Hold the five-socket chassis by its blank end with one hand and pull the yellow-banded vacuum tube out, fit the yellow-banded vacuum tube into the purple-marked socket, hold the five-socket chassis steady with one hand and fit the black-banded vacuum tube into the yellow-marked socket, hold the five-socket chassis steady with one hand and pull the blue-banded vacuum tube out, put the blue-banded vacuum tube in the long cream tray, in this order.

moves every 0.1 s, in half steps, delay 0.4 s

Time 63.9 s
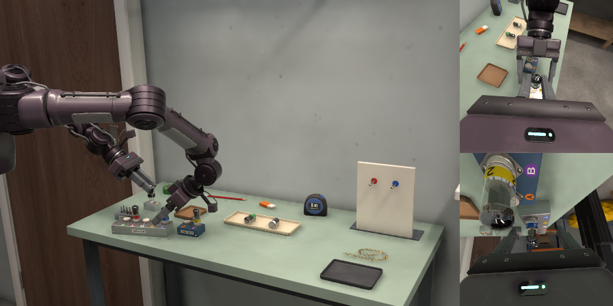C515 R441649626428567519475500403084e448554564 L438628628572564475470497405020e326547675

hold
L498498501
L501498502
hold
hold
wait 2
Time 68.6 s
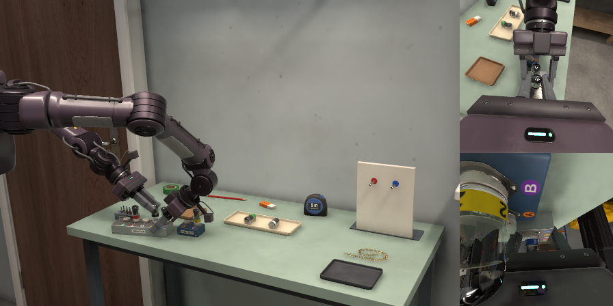C515 R438657627428567518475500403059e447558566 L439644629573564475467500405020e328560672

L496514499
hold
hold
L496518499
L496524499501500504500
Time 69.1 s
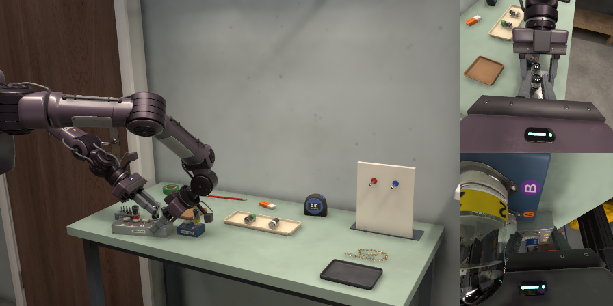C515 R438657627428567518475500403059e447558566 L439645629574563475467500405020e327562672

L496528499
L496530499
hold
L496522499
L496510499501500504500
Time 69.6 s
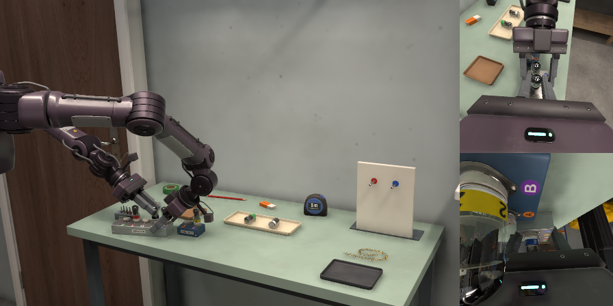C515 R438657627428567518475500403059e447558566 L439645629574563475467500405020e327563672

L496498499501500502500
L496494499
hold
hold
R497498499500500500521 L496494499500500500514
hold
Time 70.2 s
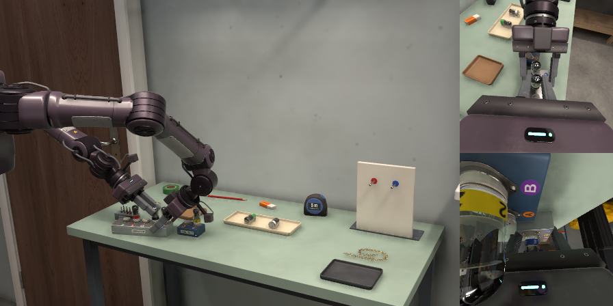C515 R438657627428567518475500403059e447558566 L439646629574563475467500405020e327563672

hold
hold
hold
hold
hold
hold
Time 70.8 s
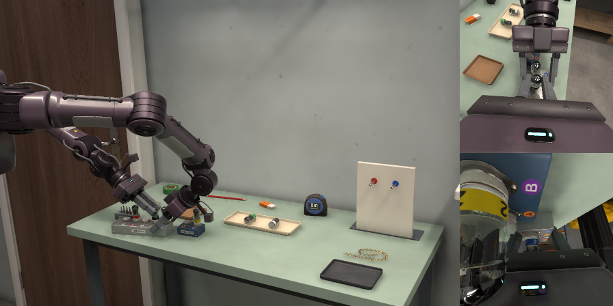C515 R438657627428567518475500403059e447558566 L439645629573563475468500405029e327563672

R497494499 L494494500
R501486497 L490482501
R509472497 L482460504501500502540
R518456496499500496500 L472438505501498504540
R526446495497500492500 L456428507503496508540
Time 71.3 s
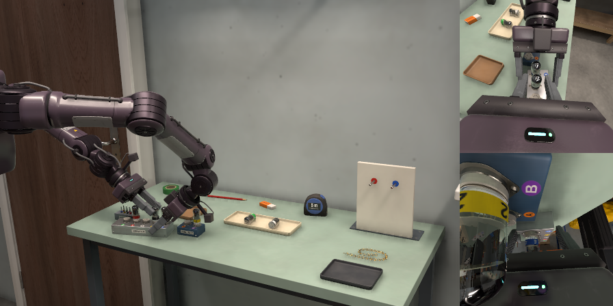C515 R438657627428567518475500403080e447558566 L439645629573563475467500405034e327563672

R530444496496500489500 L439432506505494515540
R527452499498500488460e499482503 L436472505506492519540e486448507
R521466499499500490460e501494504 L446538504505492520527
R512482498498500494460 L466582501503494516500
L492588496
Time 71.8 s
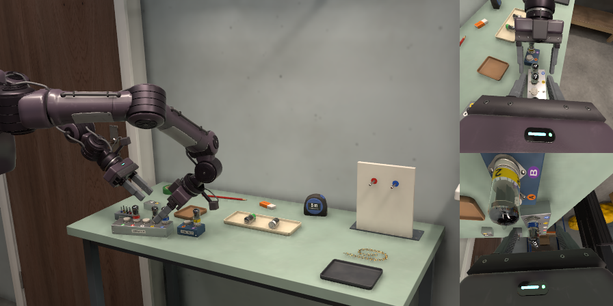C515 R444647626431570518475500403080e448553564 L431631631571567478470500405050e322553678

R498498501498500501470 L507570496501498502500
L507544496
L503524497
hold
hold
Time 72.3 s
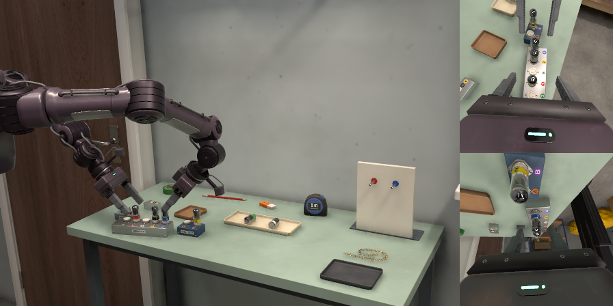C515 R448641626435574517475500403053e448550563 L423643631563576483475500403084e323552677

hold
hold
hold
hold
hold
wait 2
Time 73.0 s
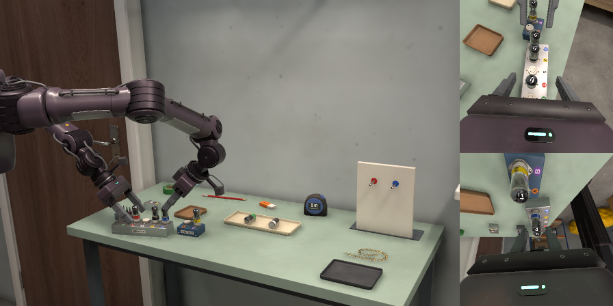C515 R448641626435574516475499403038e448550563 L424650630563576484475500403084e325557675

R494504500 L500506500
R490514501 L504514499
R486526503 L508524497
R484532503 L509532497
R485528501 L507530496
R489518499 L503520497e507526489
R492508501 L499508498e502518495
R494500500 Le501508497
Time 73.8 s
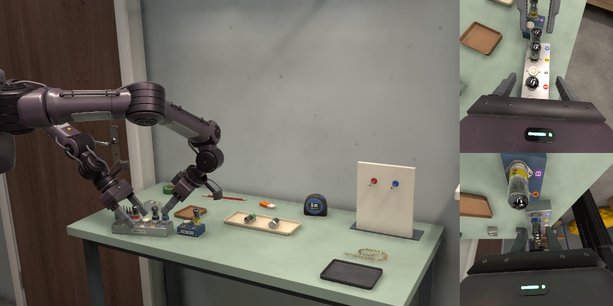C515 R446645627435574516475499403038e448551564 L426654630562576484475500403084e326559674

L498496501
R497498499502500499462 L498498501500500500460
L497498499500500500460
L497498499500500500460
hold
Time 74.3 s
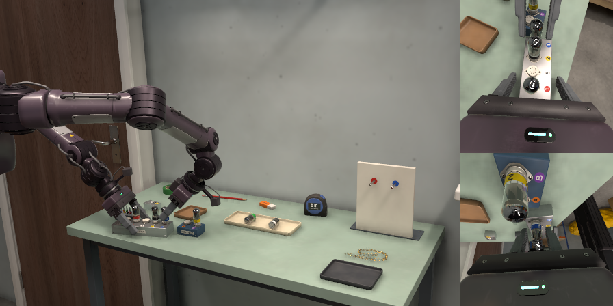C515 R445649627435574516475499403038e448554564 L427658630563576484475500403084e327564672

L497498499500500500460
L497498499502500499460
L497498499502500499490
L497498499500500500490
L497498499500500500490
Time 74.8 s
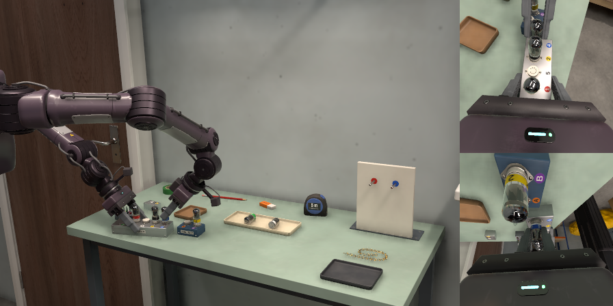C515 R445649627435574517475500403020e448554564 L427658630562576484475500403060e327564672

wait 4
L497506499
R497496499 L497516499e500524494
L497522499501500502500e499536492
R496494499 L496528501e499532492
R496490499 L496530501e501524491
R496484501 Le505522490
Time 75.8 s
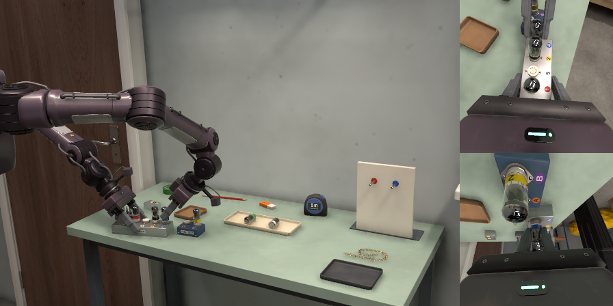C515 R445649627435574517475500403020e448554564 L427658630562576484475500403060e327564672

R496480501
R496478501
R496480501
R498492501
L496528501
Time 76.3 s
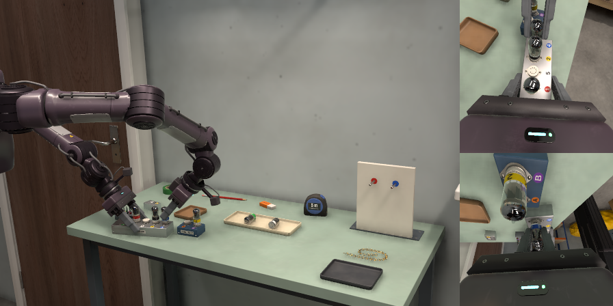C515 R445649627436575517475500403020e448554563 L427658630563576483475500403060e326567673

hold
hold
hold
hold
hold
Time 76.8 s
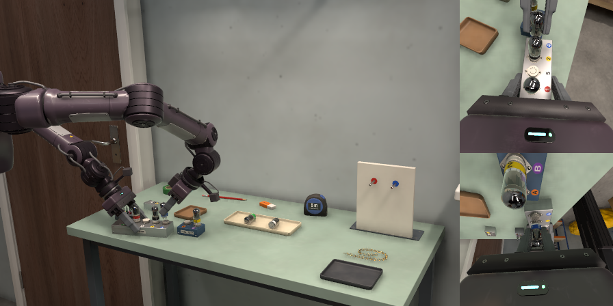C515 R444646627435574517475500403020e448553563 L427658630563576483475500403060e326568672

R502500499
hold
R502500499
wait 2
R498484501 L496520501
R498470501 L496512501
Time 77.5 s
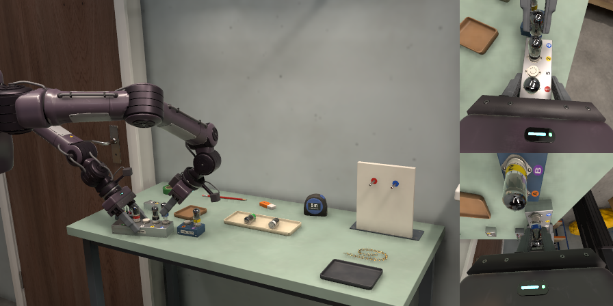C515 R445646627435574517475500403020e448553564 L427658630563576483475500403060e326568672

R500466500 L496506501501500502500
R497470499 L496502501
R496480499 L496500501
L496500499501500502520
hold
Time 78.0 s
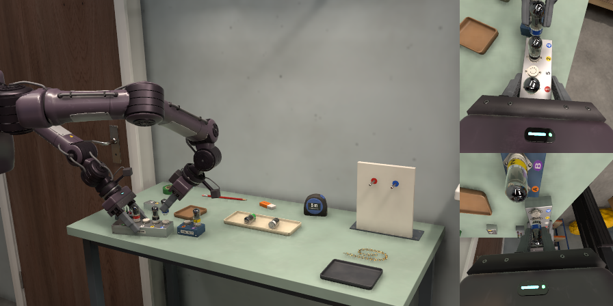C515 R445642627435574517475500403020e448552562 L427658630563576483475500403060e326568673

hold
hold
hold
hold
hold
L498498501
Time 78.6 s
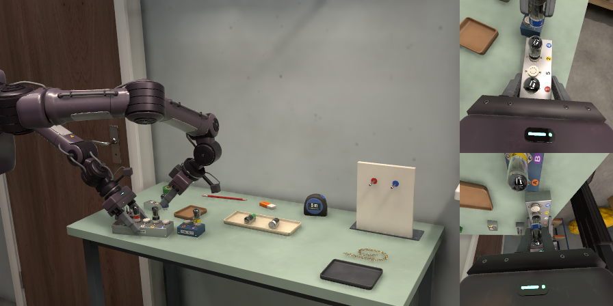C515 R445639627435574517475500403020e448550561 L427658630563576483474500403060e325567673

hold
hold
hold
hold
R496498499
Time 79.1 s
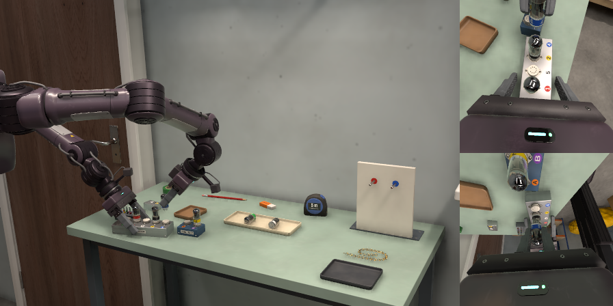C515 R445639627435574517475500403020e448550561 L427658630562577483474500403080e326567673

R493498498
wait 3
R501498502502498495500 L492492501
R508496504508498491500 L482484502
R517496507514496485500 L470470506
R524496509518492477500 L458458508
